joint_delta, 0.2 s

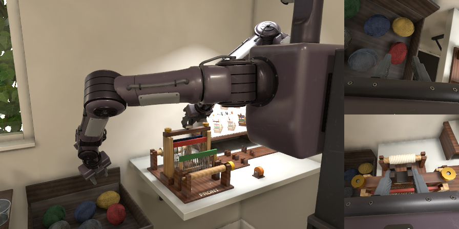R joints 121 -7 -118 104 -69 -25 21, 528 58 274, 77 0 -64, 0 -100 0, 39. L joints 85 67 -122 74 -18 15 -58, 594 442 71, 53 -26 -80, 15 -91 39, 42. Torso joints 745. Base. Camera -376 645 537, 85 -48 -21, -49 -87 0

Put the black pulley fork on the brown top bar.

R492496494497503493502492 B500500500
